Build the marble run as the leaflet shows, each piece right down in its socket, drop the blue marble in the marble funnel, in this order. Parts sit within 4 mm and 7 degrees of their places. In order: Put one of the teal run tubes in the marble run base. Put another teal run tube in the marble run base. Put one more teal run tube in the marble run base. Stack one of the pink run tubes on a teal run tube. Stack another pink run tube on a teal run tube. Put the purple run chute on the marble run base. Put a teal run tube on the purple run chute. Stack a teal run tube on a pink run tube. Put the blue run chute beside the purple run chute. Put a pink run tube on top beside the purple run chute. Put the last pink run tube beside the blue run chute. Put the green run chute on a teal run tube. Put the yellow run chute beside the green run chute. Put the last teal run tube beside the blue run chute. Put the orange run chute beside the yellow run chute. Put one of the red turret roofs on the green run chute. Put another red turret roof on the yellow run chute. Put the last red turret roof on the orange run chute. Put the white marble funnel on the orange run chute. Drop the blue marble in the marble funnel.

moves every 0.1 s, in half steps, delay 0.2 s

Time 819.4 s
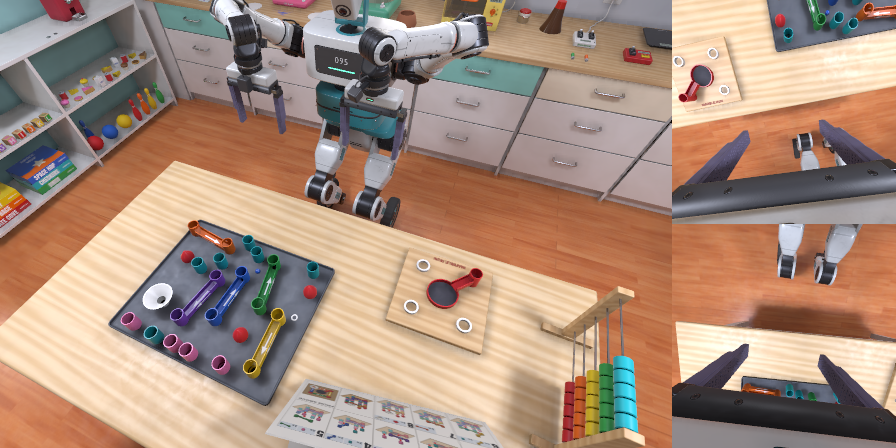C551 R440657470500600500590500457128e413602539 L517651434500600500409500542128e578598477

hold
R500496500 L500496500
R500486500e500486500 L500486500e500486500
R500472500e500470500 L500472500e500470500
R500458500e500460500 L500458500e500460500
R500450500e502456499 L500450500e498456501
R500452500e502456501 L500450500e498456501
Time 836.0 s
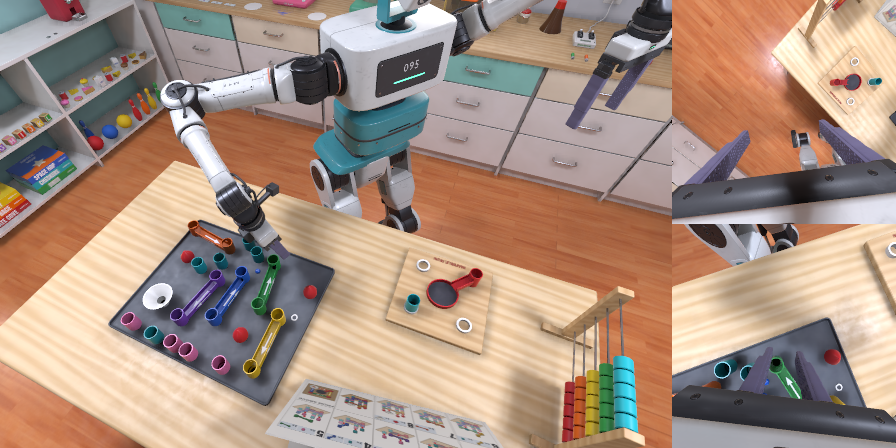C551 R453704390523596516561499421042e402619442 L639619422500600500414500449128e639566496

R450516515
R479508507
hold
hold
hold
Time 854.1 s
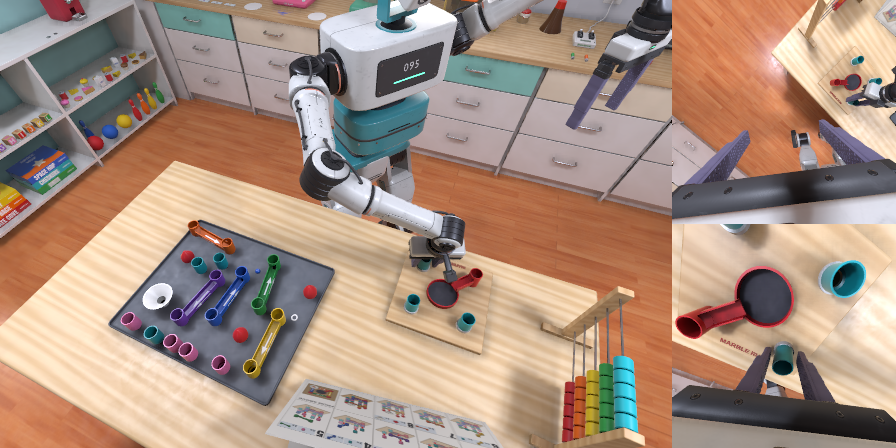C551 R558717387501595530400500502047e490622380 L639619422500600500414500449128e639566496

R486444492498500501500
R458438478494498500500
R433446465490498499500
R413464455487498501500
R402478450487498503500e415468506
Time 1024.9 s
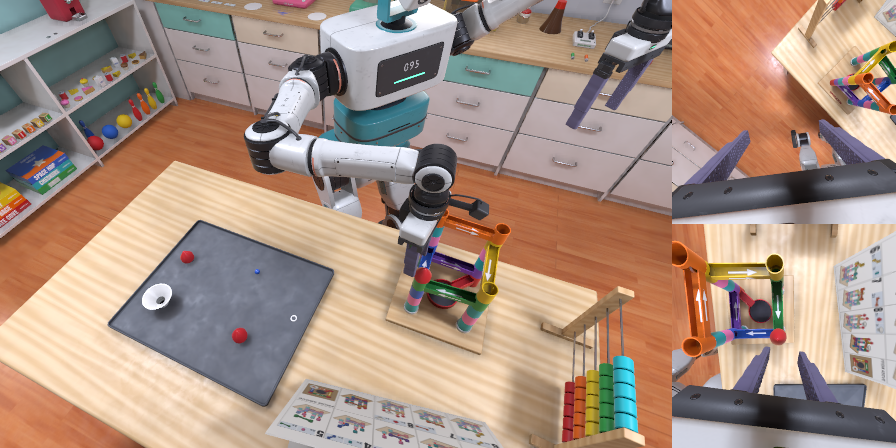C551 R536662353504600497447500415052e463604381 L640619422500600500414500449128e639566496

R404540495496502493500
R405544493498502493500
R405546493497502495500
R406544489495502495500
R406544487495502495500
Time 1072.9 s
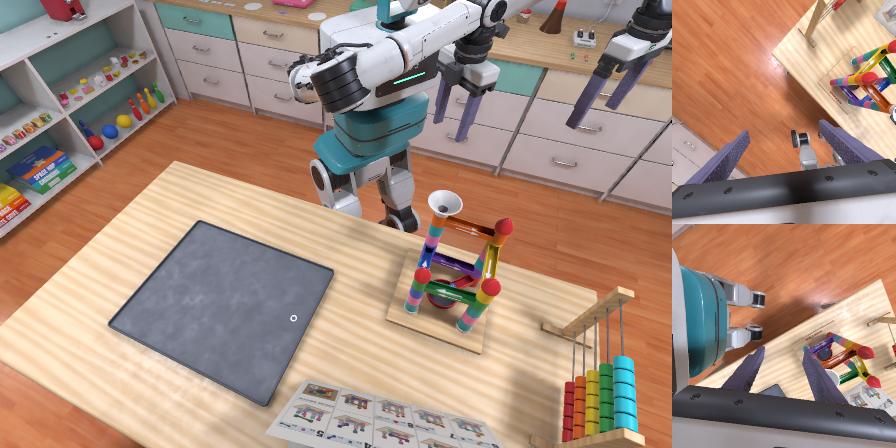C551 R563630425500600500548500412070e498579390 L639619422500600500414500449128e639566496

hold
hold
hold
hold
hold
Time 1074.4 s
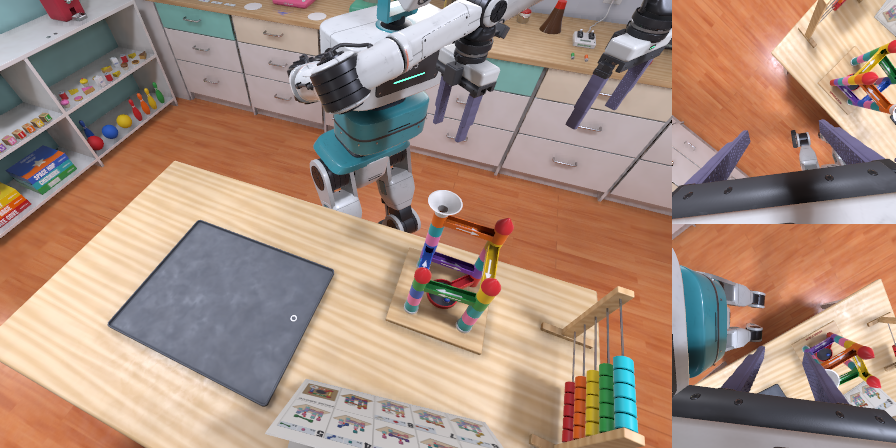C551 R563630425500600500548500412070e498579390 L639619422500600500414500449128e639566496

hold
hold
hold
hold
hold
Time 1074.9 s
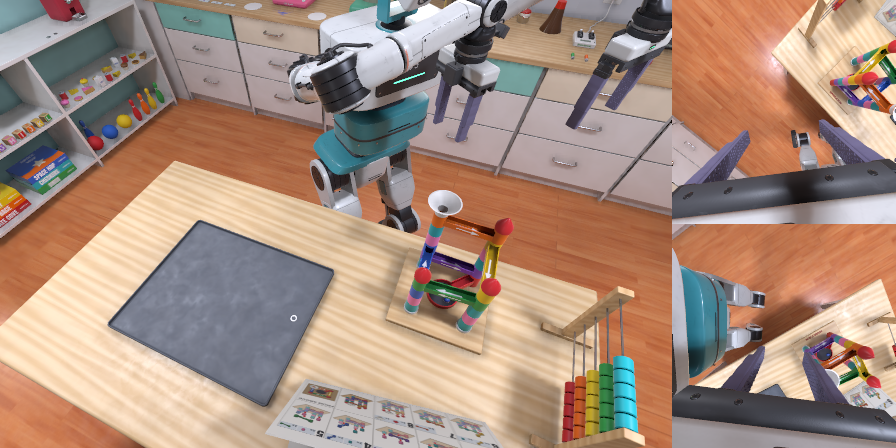C551 R563630425500600500548500412070e498579390 L639619422500600500414500449128e639566496

done
